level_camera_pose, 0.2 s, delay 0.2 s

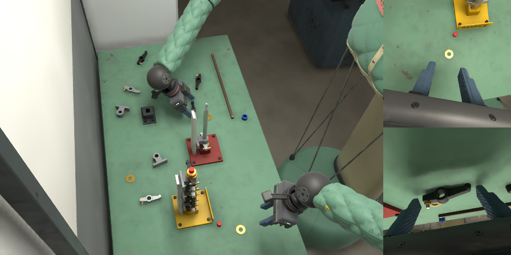R 5 1197 941, 57 82 1, -9 5 100, 95. L 209 1040 430, -42 90 7, 15 0 99, 40. Base. Camera 1981, 0 82 58, 100 0 0
R501799485557582501491505600095 L552760358458590507515500599040 B500500500

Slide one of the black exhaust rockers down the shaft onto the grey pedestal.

R501801485557582501491505600095 L552760358458590507515499599040
